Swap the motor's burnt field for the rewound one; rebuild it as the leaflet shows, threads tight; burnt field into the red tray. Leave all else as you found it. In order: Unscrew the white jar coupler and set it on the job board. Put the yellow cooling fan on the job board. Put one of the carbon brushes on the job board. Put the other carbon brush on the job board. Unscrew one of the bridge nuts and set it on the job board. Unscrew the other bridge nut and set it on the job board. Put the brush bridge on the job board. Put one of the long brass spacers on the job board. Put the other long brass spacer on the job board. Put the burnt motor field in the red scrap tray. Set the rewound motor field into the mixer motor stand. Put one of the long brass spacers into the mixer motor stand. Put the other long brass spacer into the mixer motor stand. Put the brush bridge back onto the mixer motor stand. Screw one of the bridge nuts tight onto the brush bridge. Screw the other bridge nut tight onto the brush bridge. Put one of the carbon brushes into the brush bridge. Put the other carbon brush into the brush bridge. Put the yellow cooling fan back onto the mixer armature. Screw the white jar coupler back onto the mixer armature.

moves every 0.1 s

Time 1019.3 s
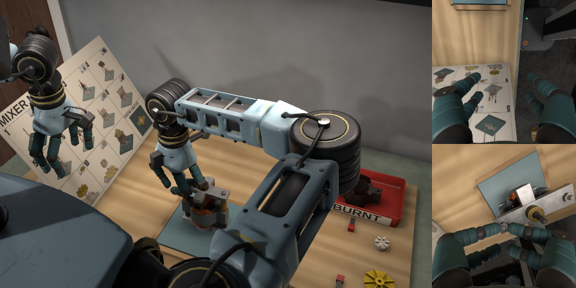C539 R479660408500600500565500424006t519490609i519511609m481510609r481489609e536593358 L422642416501600500460501408074t518545631i519455631m481455631r481545631e347591401

Rt500505500
Rt500499500i500501500m500495500r500505500
Rt500500499i500499499m500499500r500501500
Rt500502498i500495497m500497498r500503498
R499500500500513500500
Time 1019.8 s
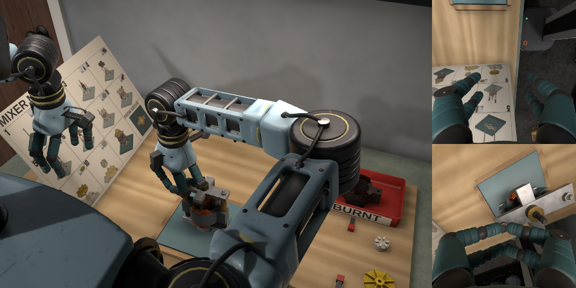C539 R479660408500600500565500424003t519491608i519510609m481507609r481493609e536593358 L422642416501600500460501408074t518545631i519455631m481455631r481545631e347591401

R497500503500535500500t500503499i500496498
R497501507500556500500
R497501509500567500500
R499501510500571500500e492498505
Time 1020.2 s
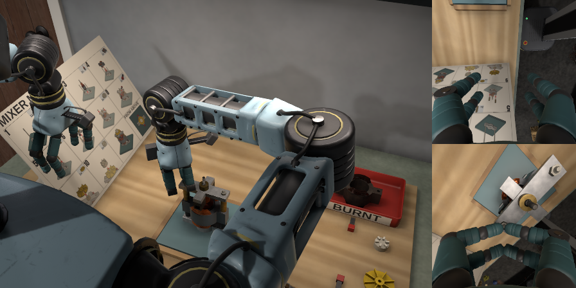C539 R478659410500600500519500402001t519492608i519509608m481506608r481493608e534593359 L422642416501600500460501408074t518545631i519455631m481455631r481545631e347591401

R502501510500572500500e493497504
R504501509500573500500e494495503
R506501508500573500500
R508501507501573500500
